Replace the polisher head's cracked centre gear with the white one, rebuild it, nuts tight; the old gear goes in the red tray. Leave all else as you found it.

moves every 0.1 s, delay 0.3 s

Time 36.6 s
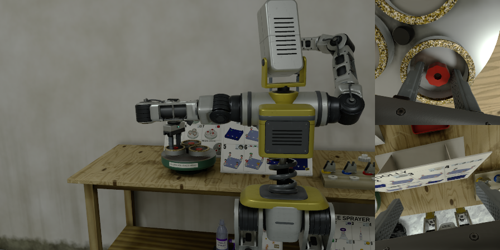C512 R612551677500600500598500483110e650500616 L481616672500600500440500420040e457557604

hold
hold
hold
hold
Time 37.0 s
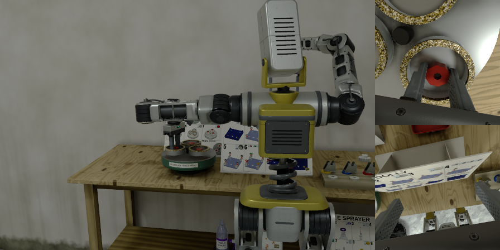C512 R612551677500600500598500483110e650500616 L481616672500600500440500420031e457557604

L500500500500478500500
L500499500500456500500
L500499500500449500500
L500499500500449500500
L500499500500448500500
L500499500500448500500
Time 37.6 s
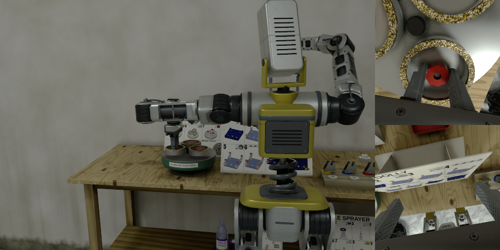C512 R612551677500600500598500483110e650500616 L481616672500600500478500402031e457557604

L500499500500448501500
L500498500500448501500
L500498500500448500500
L500498500500449500500
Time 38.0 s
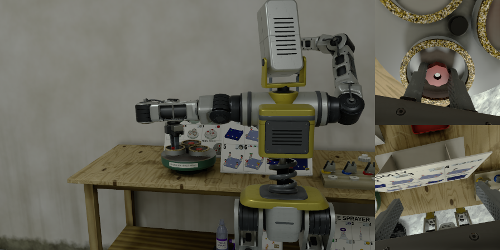C512 R612551677500600500598500483110e650500616 L481616672500600500553500415031e457557604

L500498500500449500500
L500498499500448500500
L500498499500448500500
L500498499500448500500
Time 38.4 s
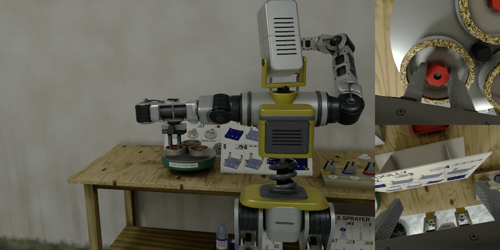C512 R612551677500600500598500483110e650500616 L481616672500600500597500477031e457557604

L501497500500448500500
L501497500500448500500
L501497500500449500500
L501497500500449500500
